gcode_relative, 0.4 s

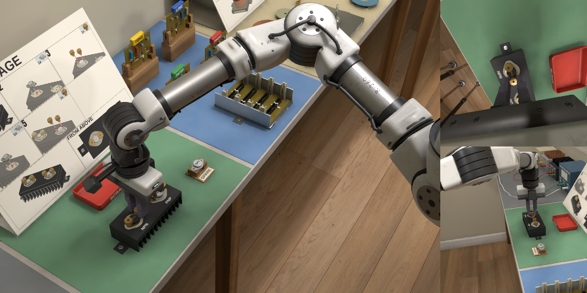R 708 294 64, 0 0 -100, 99 13 0, 15. Base. Camera 78 721 984, 49 -51 -71, -72 -70 1

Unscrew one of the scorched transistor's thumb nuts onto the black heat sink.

G91 G1 X-0.1 Y-0.1 Z-0.4 A0.0 B0.1 C35.4 S0.0
